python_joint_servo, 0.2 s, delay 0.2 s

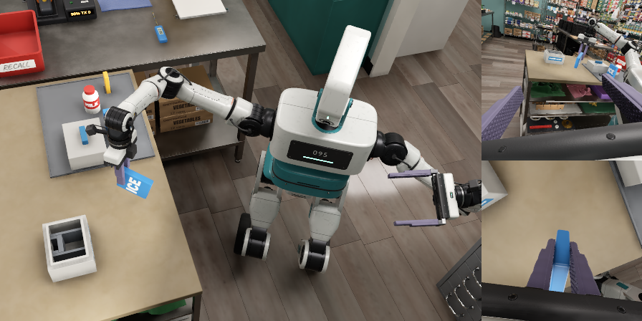R joints 2 109 13 77 -74 105 88, 356 -596 126, 5 -1 -100, -99 11 -6, 22. L joints 23 63 27 118 -39 77 -6, 332 220 277, 22 -97 -13, -90 -25 35, 128. Torso joints 241. Base. Camera 1237 -182 1471, -61 -4 -79, -19 98 10
right.servo_j([0.042, 1.908, 0.225, 1.342, -1.290, 1.840, 1.529])
right.gripper.move(0.022)
left.servo_j([0.400, 1.108, 0.479, 2.059, -0.685, 1.339, -0.096])
left.gripper.move(0.128)
torso.move(0.241)
base.move(0.000, 0.000, 0.000)

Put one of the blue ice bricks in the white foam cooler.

right.servo_j([0.020, 2.063, 0.225, 1.433, -1.379, 1.718, 1.505])
right.gripper.move(0.000)
